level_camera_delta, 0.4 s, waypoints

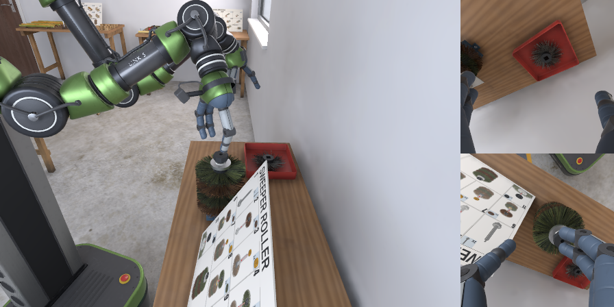R -24 305 535, 0 100 0, -53 0 85, 56, tips 0 -37 146, 12 36 146, -12 36 147. L 59 328 907, 29 93 -24, 63 0 78, 126, tips 0 84 140, 12 -83 141, -12 -83 141. Base. Camera 601, 2 54 84, 100 -3 0

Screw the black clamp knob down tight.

R496486479500497500501t500500500i500500500m500500500 L500500501t500500500i500500500m500500500 B500500500
